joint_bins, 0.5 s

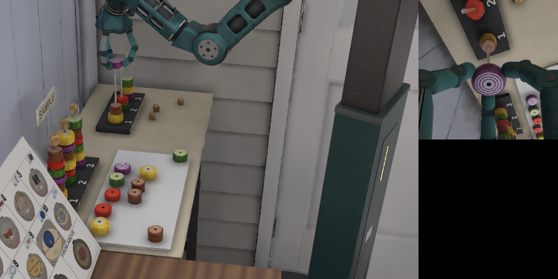R joints -14 34 90 -24 -91 -149, 586 77 204, 0 0 -100, -91 42 0, 37, tips 0 -27 152, 24 14 152, -23 13 152. Torso joints 727. Base. Camera -451 1400 894, 42 -77 -48, -86 -51 6

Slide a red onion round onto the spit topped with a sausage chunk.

128 125 122 128 136 131 39 128 128 128 128 128 128 128 128 128 128 128 128 128
